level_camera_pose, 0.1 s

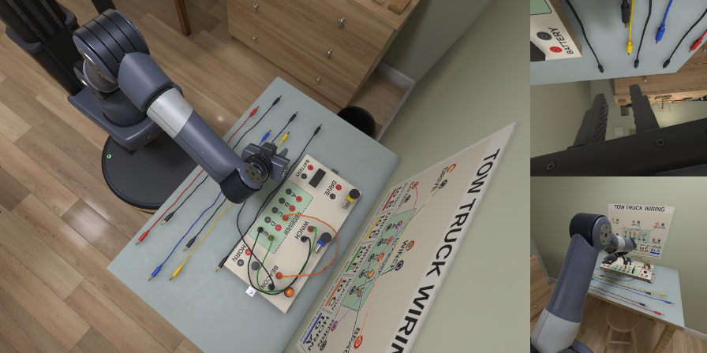R 84 698 305, 43 65 63, -88 14 45, 28. Base. Camera 831, 7 95 31, 100 -7 0
R521674326543565563412514545028 B500500500

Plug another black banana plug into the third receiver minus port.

R521686327548558566417503556028
